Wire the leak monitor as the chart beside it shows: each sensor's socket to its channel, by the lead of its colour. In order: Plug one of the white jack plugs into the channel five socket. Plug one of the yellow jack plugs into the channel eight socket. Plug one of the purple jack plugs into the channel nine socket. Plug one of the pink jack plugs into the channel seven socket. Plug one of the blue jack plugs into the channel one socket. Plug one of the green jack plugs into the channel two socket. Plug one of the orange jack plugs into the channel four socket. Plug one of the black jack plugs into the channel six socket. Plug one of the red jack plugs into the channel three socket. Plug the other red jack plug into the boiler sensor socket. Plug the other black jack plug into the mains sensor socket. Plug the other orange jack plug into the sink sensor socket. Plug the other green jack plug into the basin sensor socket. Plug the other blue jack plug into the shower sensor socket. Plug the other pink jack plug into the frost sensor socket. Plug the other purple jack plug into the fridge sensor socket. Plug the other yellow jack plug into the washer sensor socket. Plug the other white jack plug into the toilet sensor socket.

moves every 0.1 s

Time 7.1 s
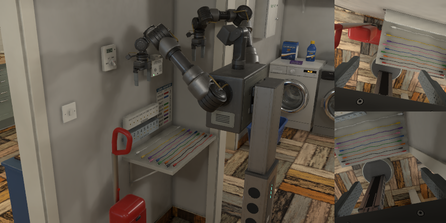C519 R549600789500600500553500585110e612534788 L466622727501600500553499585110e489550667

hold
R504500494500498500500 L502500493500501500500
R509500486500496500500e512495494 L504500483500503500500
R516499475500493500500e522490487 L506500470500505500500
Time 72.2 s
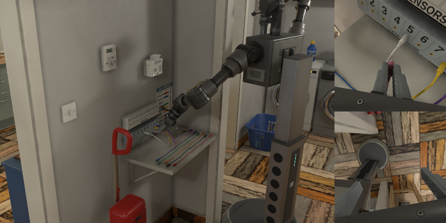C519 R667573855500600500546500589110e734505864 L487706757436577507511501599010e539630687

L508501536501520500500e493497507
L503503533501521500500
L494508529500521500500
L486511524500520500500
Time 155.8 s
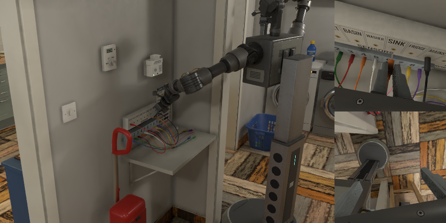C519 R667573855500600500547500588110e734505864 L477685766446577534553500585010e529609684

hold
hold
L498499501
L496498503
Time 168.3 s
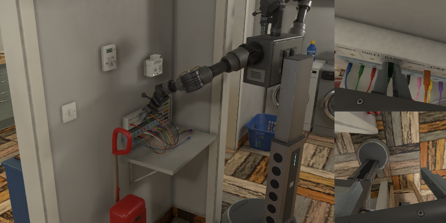C519 R668573855500600500547500588110e734505864 L462685755446578533553500585010e529607683

L491499506
L495499504
L499499502
L501499501
L502499500
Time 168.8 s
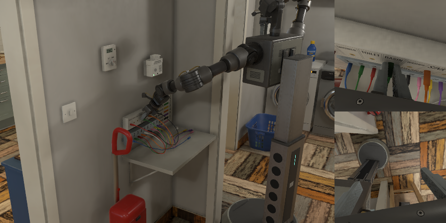C519 R667573855500600500547500588110e734505864 L462685755446577533553501585010e529606682

hold
hold
hold
hold
R500500500 L502499500501500500512
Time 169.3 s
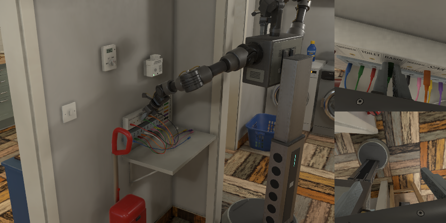C519 R667573855500600500547500588110e734505864 L462685755445577533552500585010e529606682

R501500500 L502499500
hold
hold
hold
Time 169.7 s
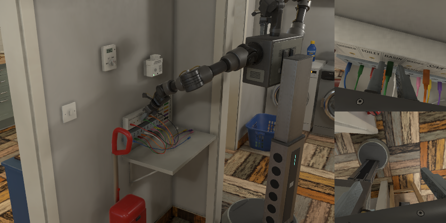C519 R667573855500600500547500588110e734505864 L462685755445577534552500585022e530606682

hold
L504495501500501500500
L513486501500503500500
L526485506500508500500
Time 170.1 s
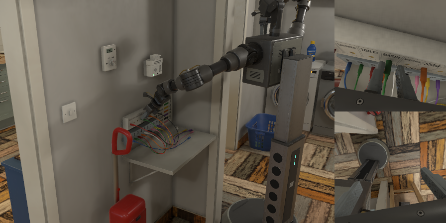C519 R667573855500600500547500588110e734505864 L464683755446576535554500584022e530603680

L540494515500514500500
L548503522500518500500
L551507525500520500500
L550510525500520500503
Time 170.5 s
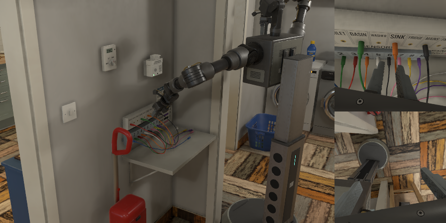C519 R667573855500600500547500588110e734505864 L482682762455576546571500570022e531599677

L549513524500520500500
L547516522500520499500e500509503
L547520521500520499500
L543523520501520500500
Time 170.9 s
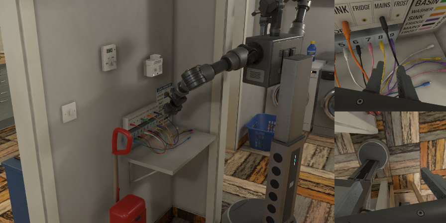C519 R667573855500600500547500588110e734505864 L502688771469577556588500548025e531603678

L542529519500520500500
L540533518500520500500
L539537517500520500500
L537538516500519500500
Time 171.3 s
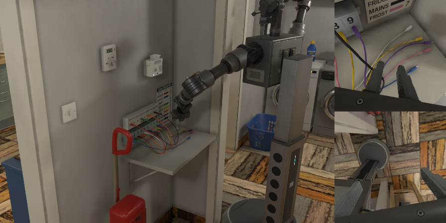C519 R667573855500600500547500588110e734505864 L518701778486577563598500521025e533615681

L538539516500520500500
L535539516500520500500
L531540517500519500500
L523537517500517499500
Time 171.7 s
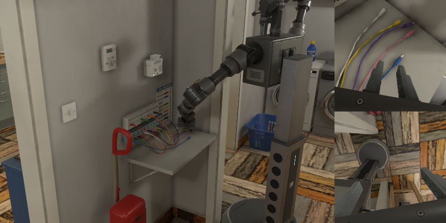C519 R667573855500600500547500588110e734505864 L532718784504577564600501494025e536628689

L515533515500515499500
L507523510500510500500
L503511504
hold
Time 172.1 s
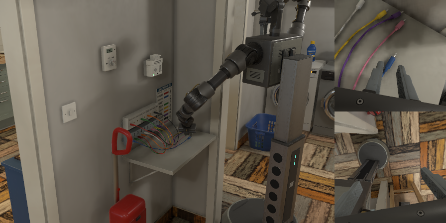C519 R667573856500600500547500588110e734505864 L537728789514576563598500479025e537636696

hold
hold
hold
hold
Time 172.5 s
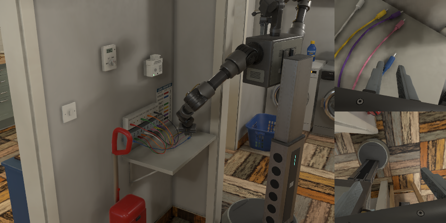C519 R667573855500600500547500588110e734505864 L537727788513576563598500479025e537636696

hold
hold
hold
L500506505
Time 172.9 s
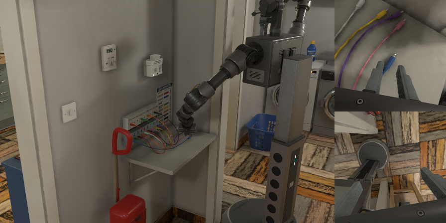C519 R667573855500600500547500588110e734505864 L537728788513576563598500479025e537636696

L501513509
L502516511
L502513510
L502508507
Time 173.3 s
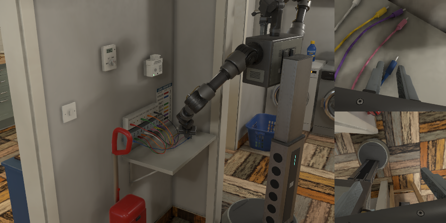C519 R667573855500600500547500588110e734505864 L537733792513576563598500479025e538640701

L501504503
L501502501e497499504
Le497498503
hold
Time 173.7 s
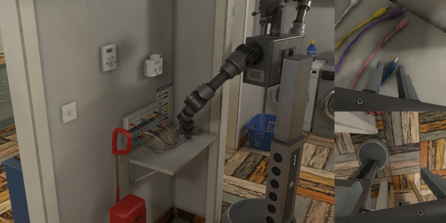C519 R667573855500600500547500588110e734505864 L538734793513576563598500479025e538641702

L500500500500500500475
hold
hold
hold
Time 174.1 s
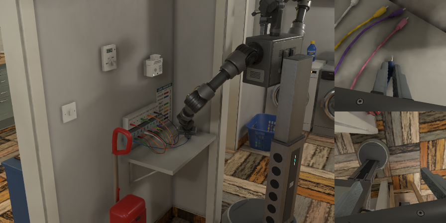C519 R667573855500600500547500588110e734505864 L538734793513576563598500479010e538641702

hold
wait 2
L498485498500498500500
L495470497500496500500
L491456493500491500500
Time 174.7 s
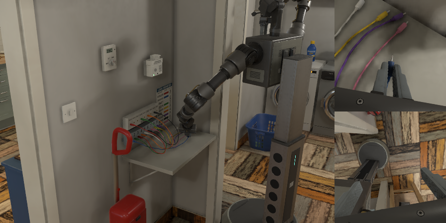C519 R667573856500600500547500588110e734505864 L537728793511577563598500482010e537637699

L488450490500487500500
L485446488500485500500
L484446487500485500500
L480450484500484500500
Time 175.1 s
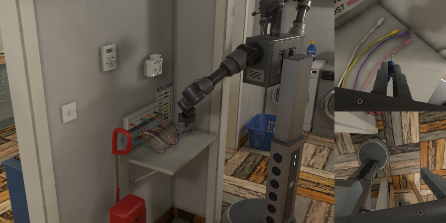C519 R667573855500600500547500588110e734505864 L531707788499577564600500502010e533624688

L475454479500484500500
L469460473500483499500
L465466469500484500500
L462473465500484500500
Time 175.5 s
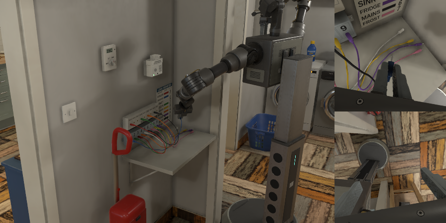C519 R667573855500600500547500588110e734505864 L519691778484577562597500525010e532607679

L460478464500484500500
L459482462500484500500
L458484461500485500500
L458487461500485500500
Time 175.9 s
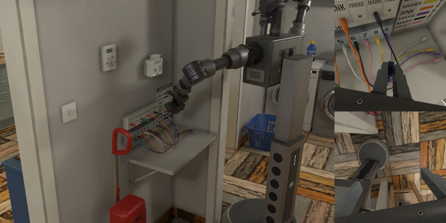C519 R667573855500600500547500588110e734505864 L503683763472577557589500545010e532592673

L457489460500484501500
L458493459500484501500
L457496458500484500500
L457498459500485500500
